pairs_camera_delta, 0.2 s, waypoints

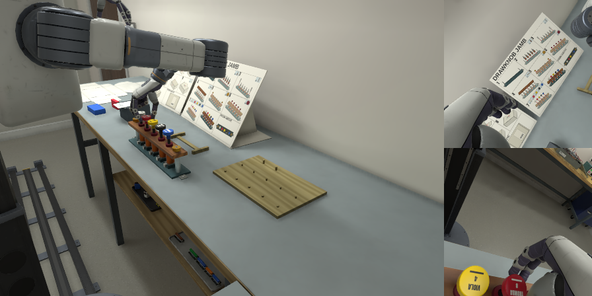R -274 -112 1144, 0 91 42, -97 11 -22, 26, tips 15 25 124, 24 66 125, 6 66 124, -10 43 56, -22 42 51. L -434 -499 1266, 0 91 42, -99 6 -12, 96, tips 15 12 123, 21 -106 124, 4 -106 125, -13 -107 122, -28 -104 102. Base. Camera 509, -1 -91 -42

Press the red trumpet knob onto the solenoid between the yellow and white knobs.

R: position x=+1 y=+0 z=+0 rotation rx=-0.6 ry=+0.0 rz=+0.0 grip=-15 thumb thumb_x=+6 thumb_y=+45 thumb_z=-21 index index_x=-3 index_y=-23 index_z=-9 middle middle_x=-1 middle_y=-21 middle_z=-9 ring ring_x=+0 ring_y=+0 ring_z=+0 little little_x=+1 little_y=-1 little_z=+1 | L: position x=+1 y=+0 z=+4 rotation rx=-0.2 ry=+0.0 rz=+0.1
